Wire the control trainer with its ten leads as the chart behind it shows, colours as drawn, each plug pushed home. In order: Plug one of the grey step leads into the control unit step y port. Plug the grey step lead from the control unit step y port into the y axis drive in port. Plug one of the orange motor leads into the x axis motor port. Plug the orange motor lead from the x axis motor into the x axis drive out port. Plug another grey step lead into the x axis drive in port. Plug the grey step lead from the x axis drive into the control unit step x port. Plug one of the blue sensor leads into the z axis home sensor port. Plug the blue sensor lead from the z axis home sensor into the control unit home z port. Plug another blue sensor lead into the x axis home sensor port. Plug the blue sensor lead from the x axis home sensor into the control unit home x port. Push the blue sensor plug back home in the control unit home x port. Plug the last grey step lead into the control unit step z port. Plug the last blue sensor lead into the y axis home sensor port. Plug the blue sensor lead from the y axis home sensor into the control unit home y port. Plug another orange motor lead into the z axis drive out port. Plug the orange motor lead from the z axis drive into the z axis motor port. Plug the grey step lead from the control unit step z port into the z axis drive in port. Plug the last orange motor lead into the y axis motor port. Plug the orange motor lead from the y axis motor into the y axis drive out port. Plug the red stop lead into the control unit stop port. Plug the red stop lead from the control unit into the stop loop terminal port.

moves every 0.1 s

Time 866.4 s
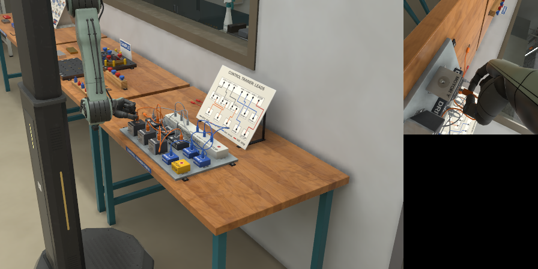C526 R427743798594533501497504600001t523541628i527568633m508554576r486552568e404689691

Rt501499500i501501500
Rt501499500i501502500
R501499500t500498500
R501497500t501497500i501504500m500500501
R501495500t500493501i499507499m500499504r500498504
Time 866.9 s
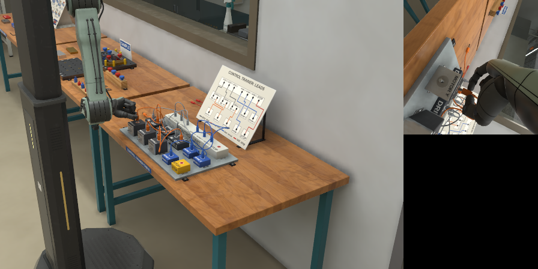C526 R428742798594533501497504600005t523539628i529571633m508554576r486552568e404689691

R502493499t499495500i496506498m500500507r500499506
R502493498t499499500i497503499m500500507r500499506
R502494499t499502500i497500499m500500507r500499506
Ri498499499m500499506r500498505
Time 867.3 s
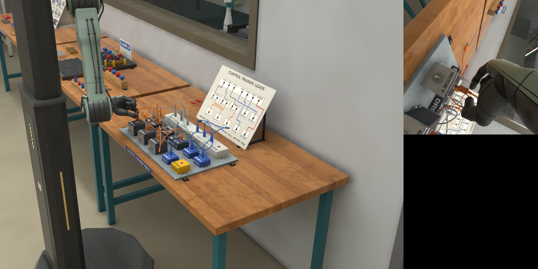C526 R428739797594533501497504600011t523535629i526577631m508553585r487550575e404688689

Rt500502500r500498504
Rt500501500m500500503
Rr500500502
Ri500499500m500500501r500500501
Rt500504500i500495500
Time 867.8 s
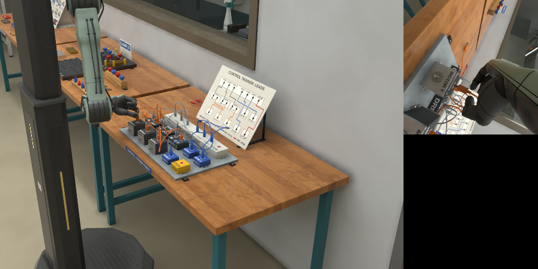C526 R428739797594533501497504600008t523537629i524575630m508553590r487548580e404688689

hold
Ri500495500
Ri501495500
Rt500502500i501495500
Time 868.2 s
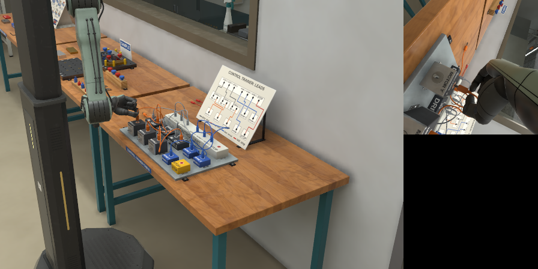C526 R428739797594533501497504600001t523541629i525569630m508552590r487548580e404688689

Rt500503500i501495500
Rt499504500i500495500
Rt500504500i500496500
Rt500500499i500499500
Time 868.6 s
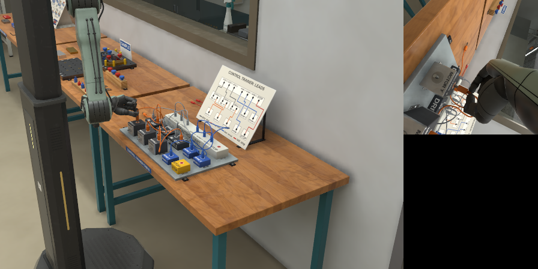C526 R428739797594533501497504600000t522544629i525565631m508552590r487548580e404688689

Rt501507496i502493496m500500498r500500498
Rt502514493i503487492m500499496r500500496
Rt502518490i503483489
R500501499m500500496r500500496
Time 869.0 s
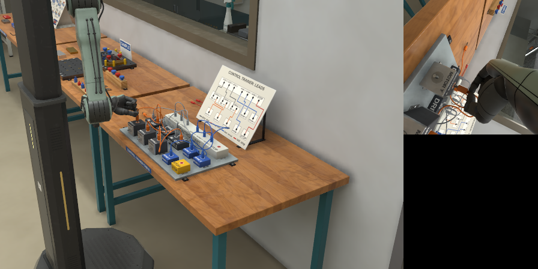C526 R428739797594533501497504600000t522545628i525563630m508552586r487548576e404688689

R500503499m500500496r500500497
R500505499m500500496r500500497
R500507499m500500496r500501497
R501509499m500500496r500501497
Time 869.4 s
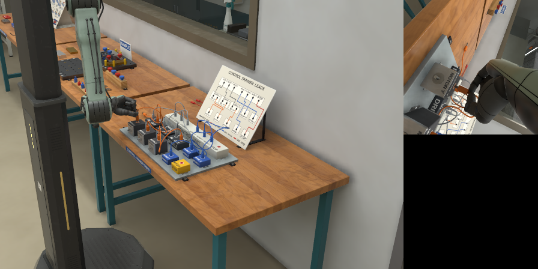C526 R428740797594533501497504600000t521546628i526563630m508552581r487549572e404688690

R501511499
R502512498i503484490m500501497r500501497
R501510498
R501510497
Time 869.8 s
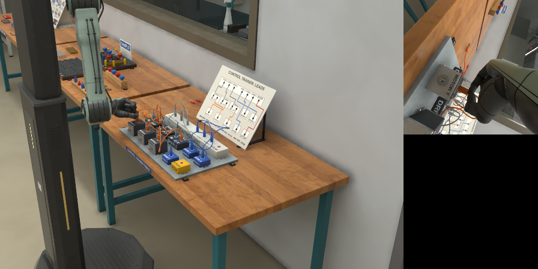C526 R428742797594533501497504600000t521546628i525563630m508553577r487550569e403688690

R502511497m500501498r500502499
R502512497
R502513497
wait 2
Rt504514493i503487492m500500501r500499501
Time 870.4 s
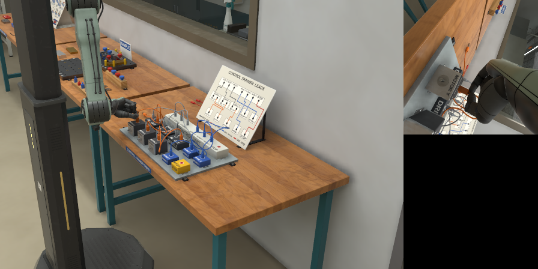C526 R428742797594533502497503600000t521546628i525563630m508554575r487552568e403688690

R502512497t503504498i501498497m500499506r500498505
R502511497t502493501i499511500m500500507r500499507
R501509498t501487503i498515501m500499507r500497509
R500506500t501486503i498515502m500500504r500498507
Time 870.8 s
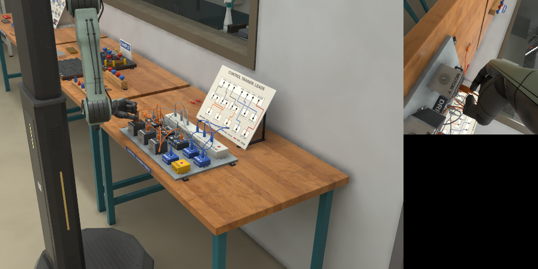C526 R429743796594533501498504600006t522537630i524571628m508553583r487549577e403688690

R499504502t500493500i498514503m500500503
R499500503i499508502m500500506r500500502
R497495502t500501499i500500501
R494494500i500497500
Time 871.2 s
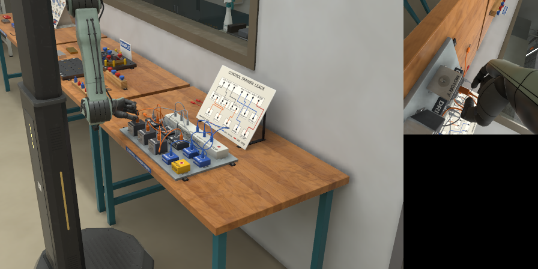C526 R428742797594533501497504600015t522533629i523582631m508553589r487548580e404689690

R491493500
R487492501
R485489501
R484483501
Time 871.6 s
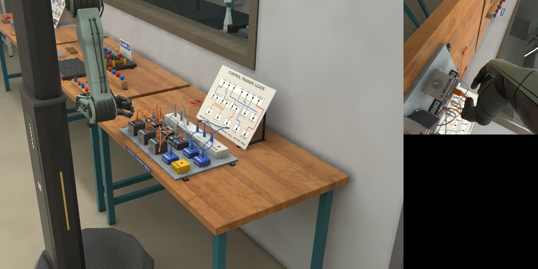C526 R422738797594533502497504600013t522533629i523580631m508553590r487548580e407689693

R486477501i500499500
R491473503502501502500
R496472506503503504500
R502474510505504506500
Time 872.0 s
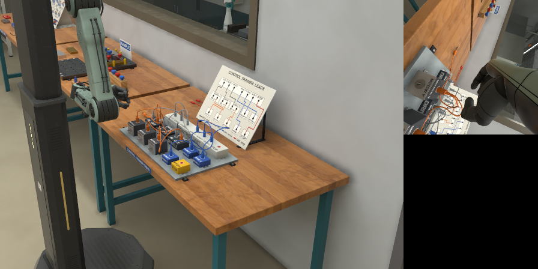C526 R418726799593537500499501600013t522534629i523579631m508553590r487548580e409689694

R507478513507505508500
R511484514508507510500
R513489516509508512500
R514491517510507513500
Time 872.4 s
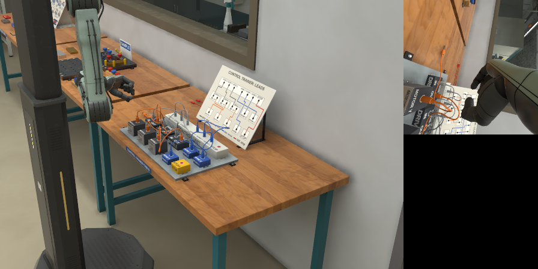C526 R423720806585553496511489599013t522534629i523579631m508553590r487548580e402690696

R514492517510507512500
R514493517510508512500
R514494517510507512500
R514495517510507512500
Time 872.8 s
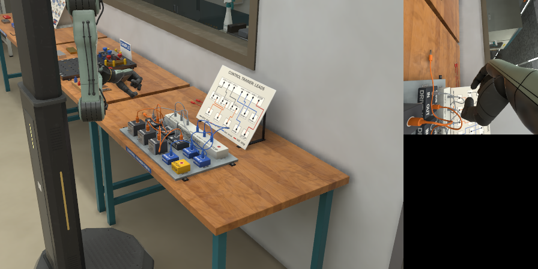C526 R428718812574567496524480595013t522534629i523579631m508553590r487548580e395692700

R514495517510507513500
R515495517510508513500
R515496517510508512500
R514496517510507512500
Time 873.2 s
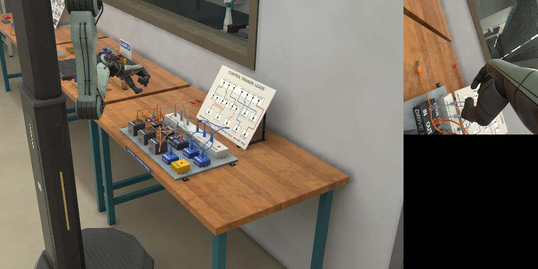C526 R434717821557582499541472587013t522534629i523579631m508553590r487548580e391694708

R514496517510507512500
R514496516510508512500
R514497516510508512500
R514497516510507513500
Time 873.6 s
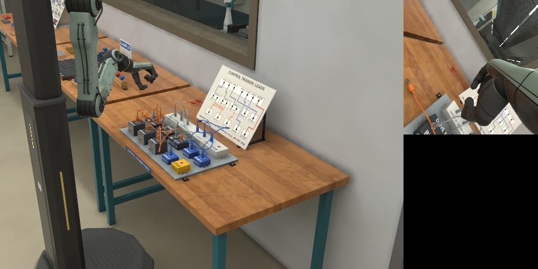C526 R440716829540591506557470577013t522534629i523579631m508553590r487548580e390695716

R513497515510507513500
R512497514510508512500
R511498513509507511500
R509499511508506510500
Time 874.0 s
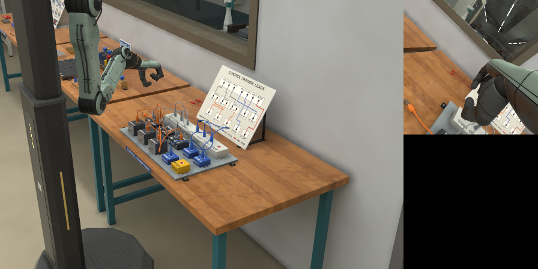C526 R444715835524596516570472566013t522534629i523579631m508553590r487548580e391695724

R508499509507505508500
R505499506504503505500
R502500503502502503500
R501500501
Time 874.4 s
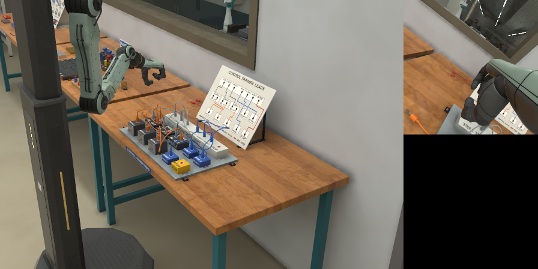C526 R446715838517596520575474561013t522534629i523579631m508553590r487548580e392695727

hold
hold
B497500500
B487500500
B474500500
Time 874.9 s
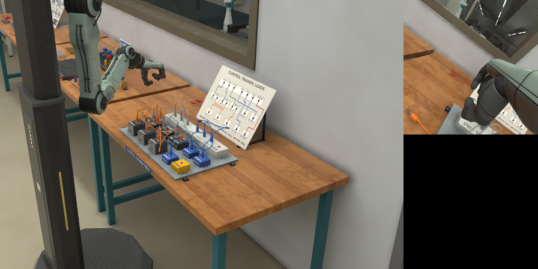C526 R445715838517596520575474561013t522534629i523579631m508553590r487548580e390695725

B462500500
B454500500
B449500500
B449500500
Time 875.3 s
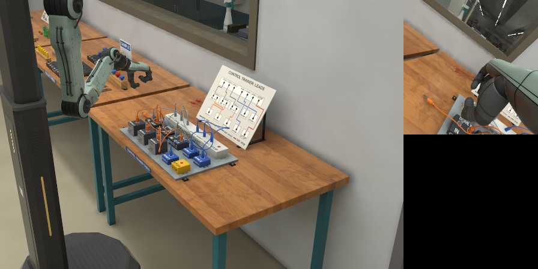C526 R427715826517596520575474561013t522534629i523579631m508553590r487548580e373695715

B453500500
B460500500
B471500500
B484500500
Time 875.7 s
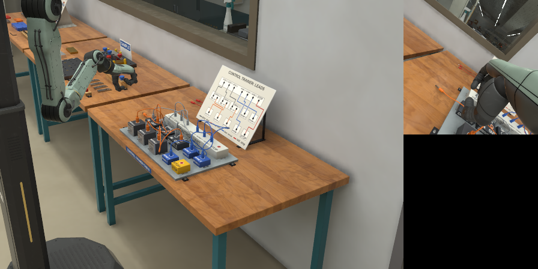C526 R412715817518596521575473561013t522534629i523579631m508553590r487548580e358695706

hold
hold
hold
hold
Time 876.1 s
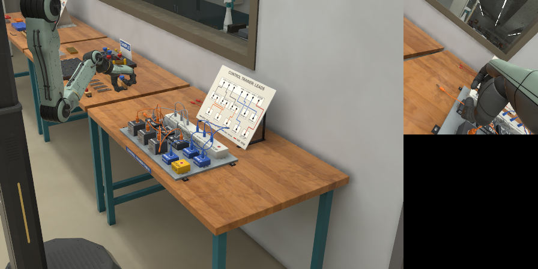C526 R412715817517596520575474561013t522534629i523579631m508553590r487548580e357695705

hold
hold
hold
hold
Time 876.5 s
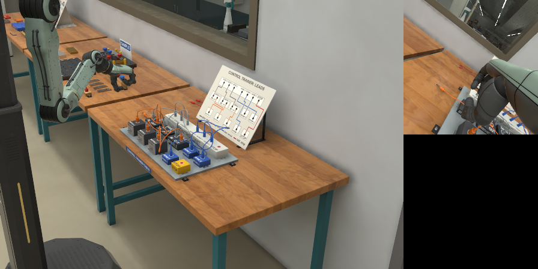C526 R412715817517596520575474561013t522534629i523579631m508553590r487548580e357695705

hold
hold
R502500503501501501500
R506501507502502503500
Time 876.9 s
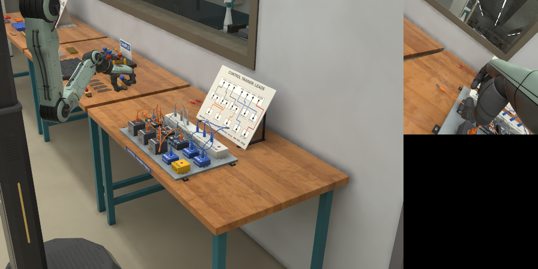C526 R412715817517596521576474560013t522534629i523579631m508553590r487548580e358695706

R512503513504503505500
R516505519505504507500
R521507526507505509500
R525509530509507511500
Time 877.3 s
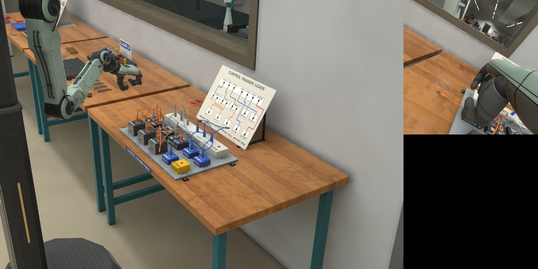C526 R418717826508596527582478554013t522534629i523579631m508553590r487548580e361695714

R527512532510508512500
R526516531510508512500
R522521527509507510500
R517525521508505508500
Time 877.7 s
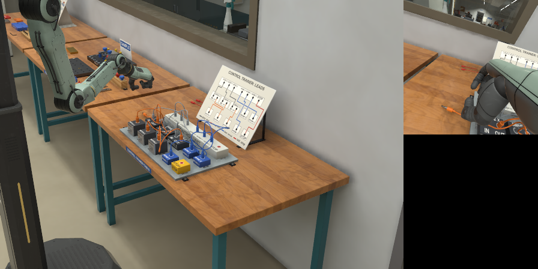C526 R429724840495592540590487542013t522534629i523579631m508553590r487548580e368692725

R512530514506504506500
R507534508503503504500
R503535504
R501536501501501500500
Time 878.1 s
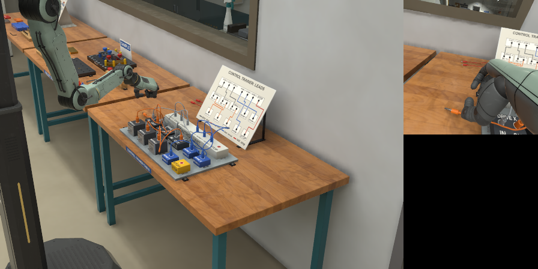C526 R432738845490589545592492537013t522534629i523579631m508553590r487548580e371691729

R499536499
R499534498
R499529499
R500523500
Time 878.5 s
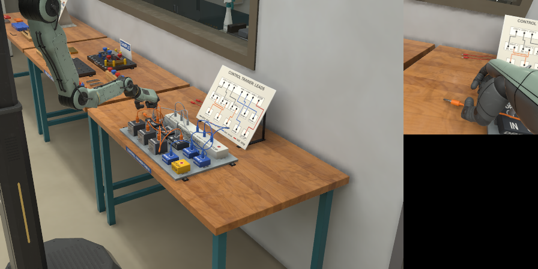C526 R432751845490589545593492537013t522534629i523579631m508553590r487548580e371691730

R500516500
R500509499
R500504499
hold
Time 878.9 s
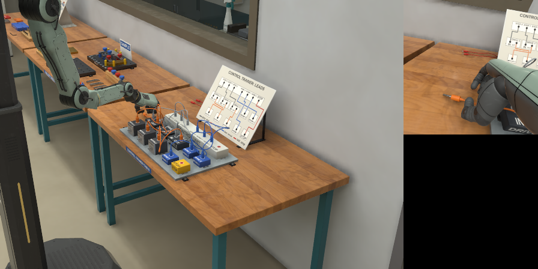C526 R432758845490589545593491537013t522534629i523579631m508553590r487548580e372691730

R500500500
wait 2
R499503503i500499500
R498506506t500502499i501497499m500500499r500500499
R496511510t500501500i500498500m499500500r499500500
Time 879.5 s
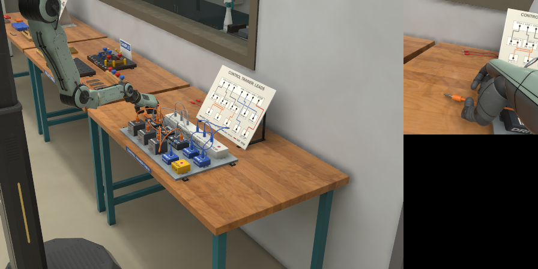C526 R432759846490589545593491537012t522534629i523578631m508553590r487548580e372690732

R494514513t500501499i500498499r500500499
R495514513t500503499i500497499m500500498r500500498
R496514511t500501500i500501500m501500500r501500500
R497512506i500501501m500500501r500500501
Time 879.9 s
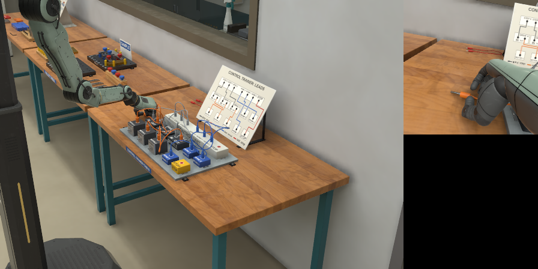C526 R430765851490589545593491537008t523536628i524576630m508553588r487548578e374688739

R498510502
R500507500
R500505500
R500504500
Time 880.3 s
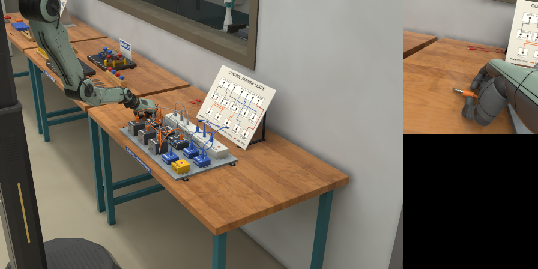C526 R429768852490589545593491537010t523536628i524577631m508552590r486548579e375687741

hold
Rt499499501r500500501
hold
Ri500499500
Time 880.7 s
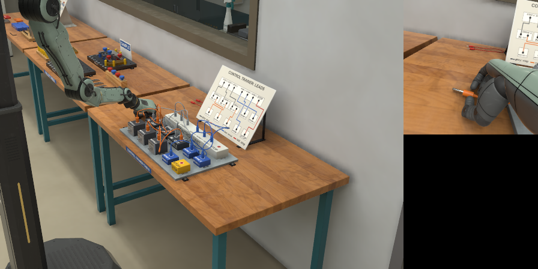C526 R429768852490589545593491537009t523536628i524577631m508552590r486548580e375687741

Rt499503501i500495500
Rt499504501
Ri501494500
Ri501494500
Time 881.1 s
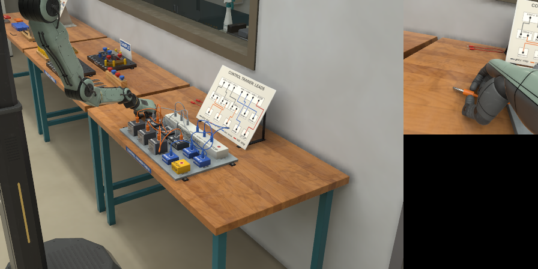C526 R429769852490589545593491537004t523539628i524572631m508552590r486548580e375687741

Rt499501501i500494500
Rt499498500i500498499
Rt500502499i501496497m500500498r500500498
Rt500503499i501495497m500500496r500500496
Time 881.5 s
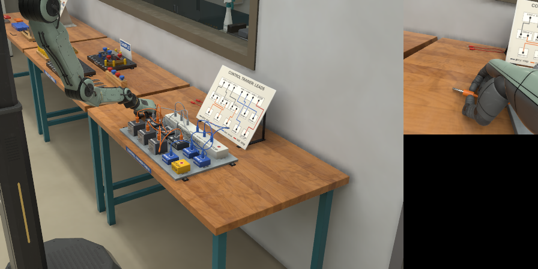C526 R429769852490589545593491537002t523539627i524569631m508552589r486548580e375687741

hold
Rm500500496r500500496
Rm500500496r500500497
Rm500500496r500500497
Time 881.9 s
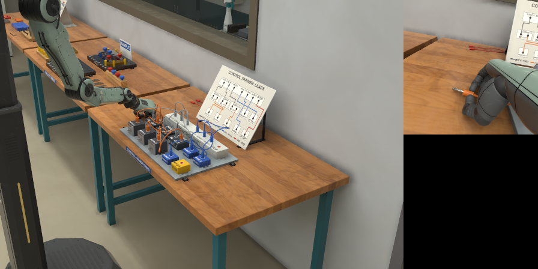C526 R429769852490589545593491537002t523539628i525568630m508553584r486549574e375687741

Rm500500496r500501497
R500502499t500507498i501493497m500500497r500501497
R500500499t500510496i502490495m500500497r500501497
R500498499t500511496i502489495m500501497r500501497
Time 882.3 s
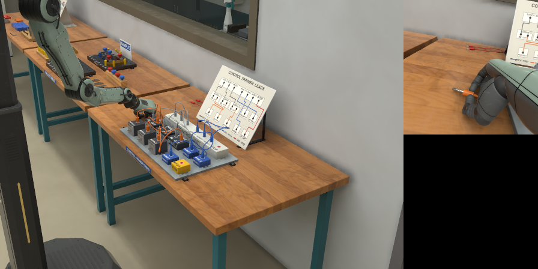C526 R429769852490589545593491537001t523540628i525567630m508553579r486550571e375687741

R500495499
R500492499t500507498i501493497m500501498r500501498
R500490500t501505499i501495498m500501498r500501498
R500489500t501505498r500501499
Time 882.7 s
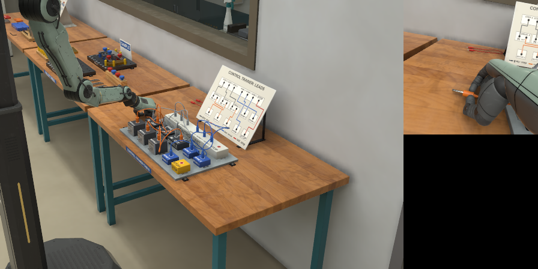C526 R429766852490589545593491537002t522540629i525567631m508554576r486551568e374688739

R500490500i501495497
R500492500
R500494500
R500496500
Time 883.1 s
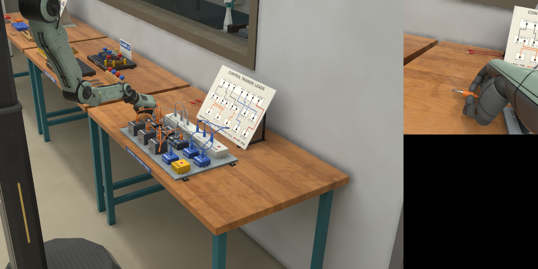C526 R429762852490589545593491537002t522540629i525567631m508555576r486551567e373688738

hold
hold
R500496500
R500490500t501507497i501493496
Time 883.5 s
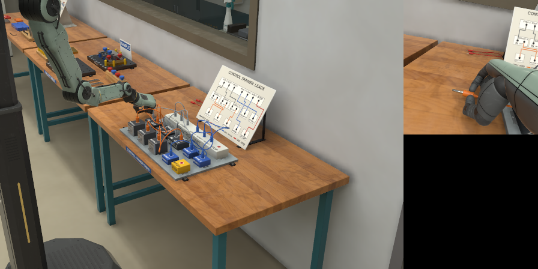C526 R429761852490589545593491537002t522540629i525567631m508555576r486551567e373688737

R500482500
R500474500t501508497i502492496
R500466500
R500461500t501509496i502491496
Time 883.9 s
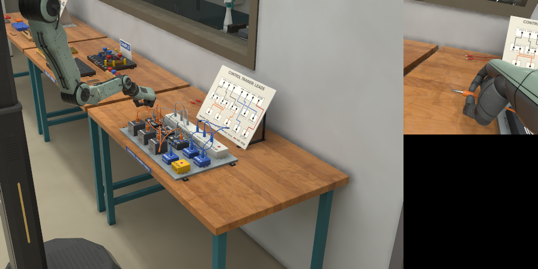C526 R429752852490589545593491537002t522540629i525567631m508555576r486551567e372690734

R501457499t501511496i501490495
R502455498t501512494i501489493
R504455494t502514493i502487492
R507457488t502515492i503486491
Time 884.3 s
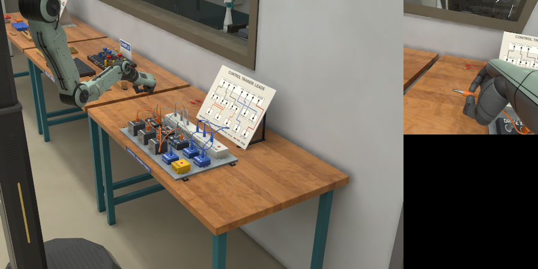C526 R430733851491589545593491537001t522540629i525567631m508555576r486551567e371690732

R511461479t502517491i503484490
R515465472499500499500t502517492
R517471467497499498500
R519478465495497496500
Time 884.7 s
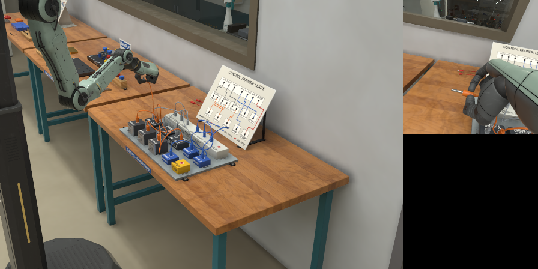C526 R436715839492589544592490537001t522540629i527567631m508555576r486551567e371691728

R519485466492496494500
R518489469490496492500
R516493472488495490500
R514496475486495490500
